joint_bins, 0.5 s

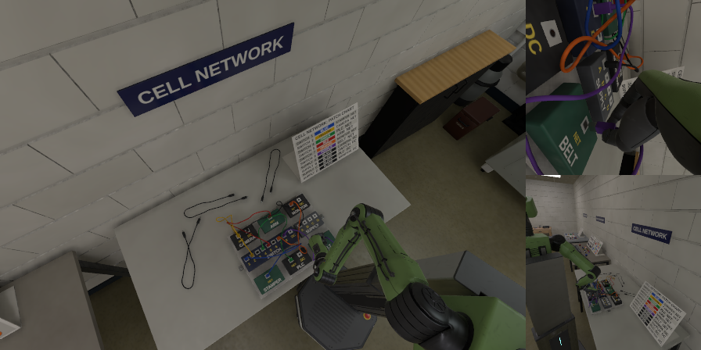R joints -53 28 105 -106 100, -103 -380 935, -73 16 -67, -22 -97 2, 1, tips 15 34 124, 16 55 125, 7 45 63, -10 43 56. Torso joints 938. Base. Camera 263 -479 2116, -34 -25 -91, -63 78 2

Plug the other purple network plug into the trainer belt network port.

132 126 120 130 133 1 128 128 128 128 128 128 128 128 128 128 128 128 128 128 128 128
